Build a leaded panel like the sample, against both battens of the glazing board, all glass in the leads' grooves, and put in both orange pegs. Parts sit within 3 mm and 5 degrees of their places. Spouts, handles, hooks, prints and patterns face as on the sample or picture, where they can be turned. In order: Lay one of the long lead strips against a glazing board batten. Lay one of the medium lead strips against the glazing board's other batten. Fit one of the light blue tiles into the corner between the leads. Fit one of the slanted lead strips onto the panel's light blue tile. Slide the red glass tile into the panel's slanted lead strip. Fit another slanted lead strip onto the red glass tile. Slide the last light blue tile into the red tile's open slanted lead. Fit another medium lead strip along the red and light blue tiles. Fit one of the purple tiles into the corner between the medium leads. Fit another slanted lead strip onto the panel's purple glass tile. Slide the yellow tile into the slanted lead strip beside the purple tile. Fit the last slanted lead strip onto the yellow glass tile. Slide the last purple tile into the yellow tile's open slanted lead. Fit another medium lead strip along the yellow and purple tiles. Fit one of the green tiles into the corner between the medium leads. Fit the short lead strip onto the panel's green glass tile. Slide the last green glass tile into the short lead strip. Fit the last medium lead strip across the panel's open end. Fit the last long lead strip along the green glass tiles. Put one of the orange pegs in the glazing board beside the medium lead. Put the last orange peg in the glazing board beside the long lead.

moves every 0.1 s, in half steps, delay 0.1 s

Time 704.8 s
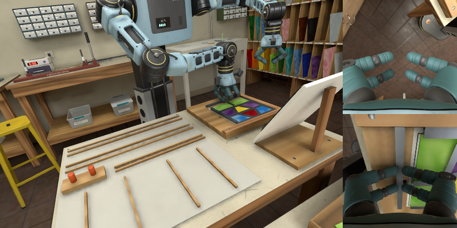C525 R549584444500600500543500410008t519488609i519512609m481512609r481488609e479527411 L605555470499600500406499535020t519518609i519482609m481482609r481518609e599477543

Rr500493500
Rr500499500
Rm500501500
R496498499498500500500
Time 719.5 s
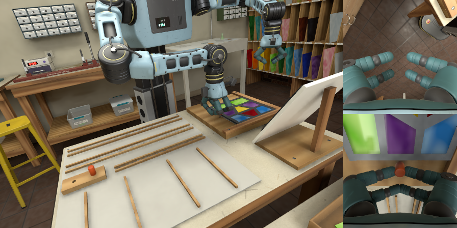C525 R530580406501600500542499409008t519488607i519512607m481504607r481495606e455519390 L605555471500600500406500535020t519518609i519482609m481482609r481518609e599477543

hold
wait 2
R496510499
R496508501
R498506502
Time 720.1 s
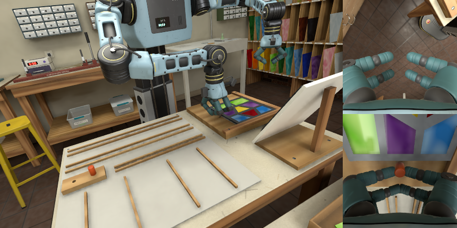C525 R530580406502600500542499409008t519488607i519512607m481504607r481495606e455519390 L605555471500600500406500535020t519518609i519482609m481482609r481518609e599477543

R498504502
R498502498
R498500498
R498500500
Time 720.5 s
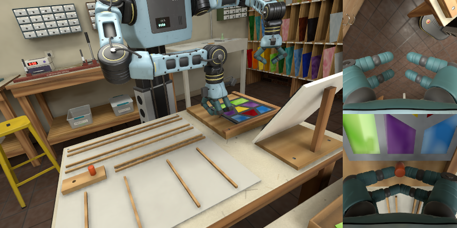C525 R530580406501600500542500409008t519488607i519512607m481504607r481495606e455519390 L605555470499600500406500535020t519518609i519482609m481482609r481518609e599477543

R496498499
R494500501
R494498499
R495498503
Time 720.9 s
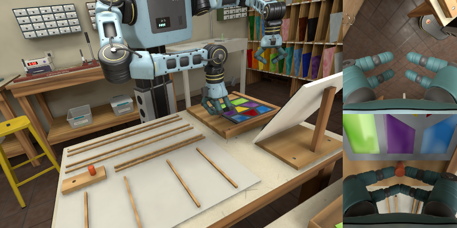C525 R530580406501600500542500409008t519488607i519512607m481504607r481495606e455519389 L605555470499600500406499535020t519518609i519482609m481482609r481518609e599477543

R495500503
R495502503
R498504502
R498506502
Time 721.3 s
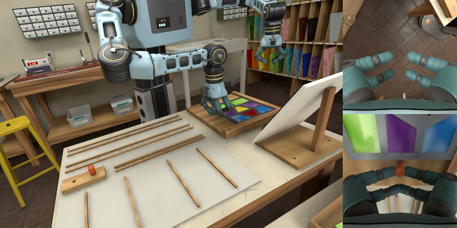C525 R530580406500600500542500409009t519488607i519512607m481504607r481495606e455519390 L605555470499600500406499535020t519518609i519482609m481482609r481518609e599477543

R498508502
hold
R496506499
hold
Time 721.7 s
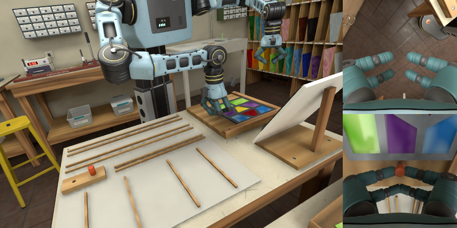C525 R530581406501600500542500409008t519488607i519512607m481504607r481495606e455519390 L605555470499600500406500535020t519518609i519482609m481482609r481518609e599477543

R498506500500500502500
R498506500497502505500
R498506502496502509500
R498508502496502511500
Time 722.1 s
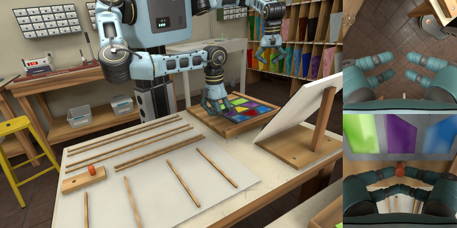C525 R530581406500600500542500409008t519488607i519512607m481504607r481495606e455519390 L605555470499600500406500535020t519518609i519482609m481482609r481518609e599477543

R498508500496500511500
R498510500496500509500
R496508499496500509500
R496508499496500509500
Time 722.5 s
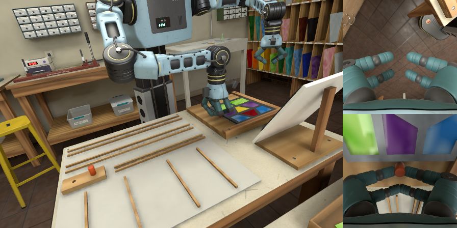C525 R530581406495600498541500409008t519488607i519512607m481504607r481495606e458519391 L605555470499600500406500535020t519518609i519482609m481482609r481518609e599477543

R496510499496500509500
R496512499496500507500
R496512499496500507500
R494512499498500508500t500514490i500480482
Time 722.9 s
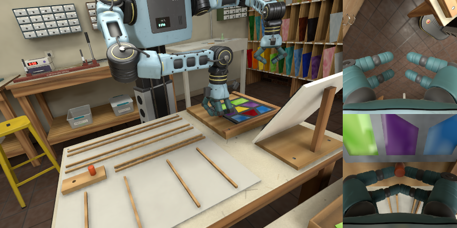C525 R530582406491600496541500409008t519488607i519512607m481504607r481495606e460519391 L605555471499600500406500535020t519518609i519482609m481482609r481518609e599477543

hold
hold
hold
hold
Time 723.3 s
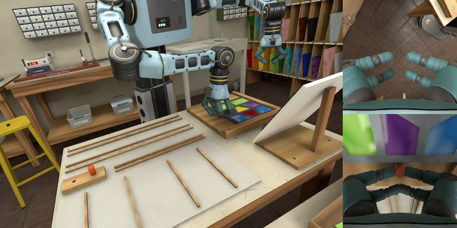C525 R529582406488599495541501409008t519488607i519512607m481504607r481495606e462519392 L605555471499600500406500535020t519518609i519482609m481482609r481518609e599477543

hold
R498500500500500500500
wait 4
R498504500501500496500
R496508499502500492500
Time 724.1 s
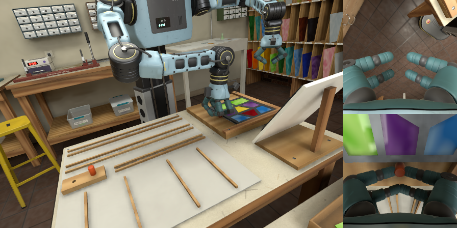C525 R529582406489599496541501409008t519488607i519512607m481504607r481495606e461519392 L605555470499600500406500535020t519518609i519482609m481482609r481518609e599477543

R496514499504500489500
R496518499505500485500
R496520499507500485500
R494520499504498489500
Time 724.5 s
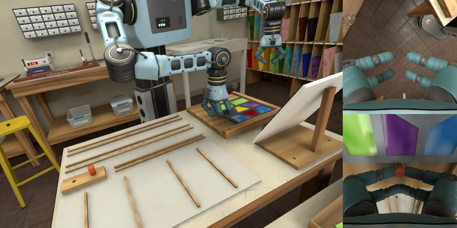C525 R530583406496600498541500409008t519488607i519512607m481504607r481495606e458520391 L605555471499600500406500535020t519518609i519482609m481482609r481518609e599477543

hold
R496516499500500498500
hold
hold
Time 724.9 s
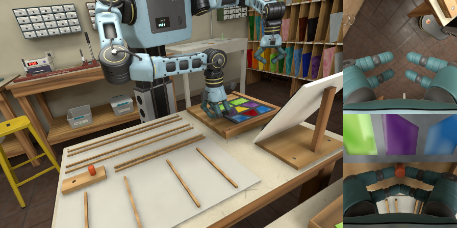C525 R530583406501600500542499409008t519488606i519512606m481504607r481495606e455520390 L605555471500600500406500535020t519518609i519482609m481482609r481518609e599477543

hold
R496506499t500507496i500489493m500490492r500510492
R496500499t500500501i500500501m500500499r500499500
Rt500498500i500502500m500502500r500498500
R498500500t500496500i500504500m500504500r500496500
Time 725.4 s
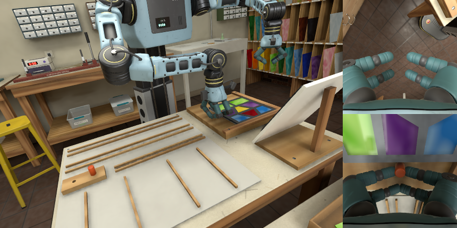C525 R530583406501600500542500409011t519487607i519514607m481506607r481494607e455520390 L605555470499600500406499535020t519518609i519482609m481482609r481518609e599477543

R498496500t500491500i500508500m500513500r500488500
R498490502t500490501i500510501m500513501r500488501
R498486502t500493502i500505502
R498482502t500500501i500501501m500506501r500494501
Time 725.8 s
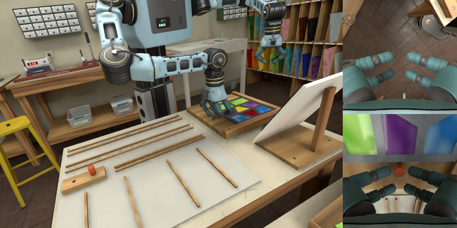C525 R530583406500600499542500409025t519479607i519520607m481515608r481485608e455520390 L605555470499600500406499535020t519518609i519482609m481482609r481518609e599477543

R498476500t500502501i500499501m500503501r500497501
R498470500
R496468499i500499501
R496470501
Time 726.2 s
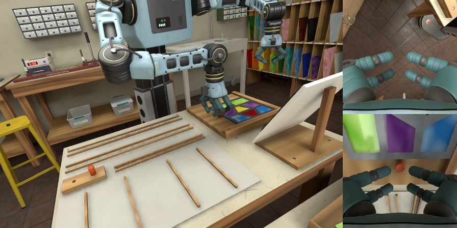C525 R530579406500600499542499409027t519479609i519522608m481520609r481480609e455519390 L605555470499600500406499535020t519518609i519482609m481482609r481518609e599477543

hold
R498488502
hold
R498498500
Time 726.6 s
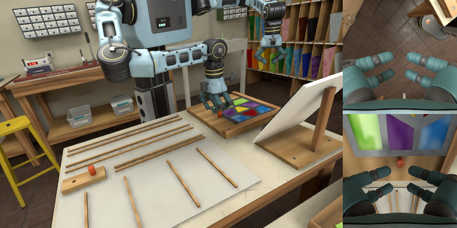C525 R529576406500600499542499409026t519479609i519521609m481521609r481480609e455518389 L605555470499600500406499535020t519518609i519482609m481482609r481518609e599477543

hold
hold
R484498491
R465498481
R436496463
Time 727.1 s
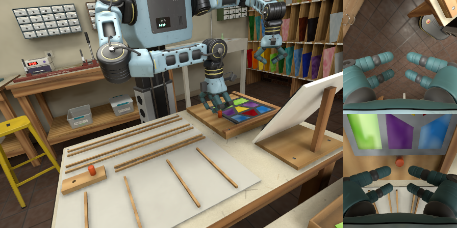C525 R529575405500600499542500409026t519479609i519521609m481521609r481480609e455518389 L605555470499600500406499535020t519518609i519482609m481482609r481518609e599477543

R409494445
R380492427e380460476
R360490416
R347490408
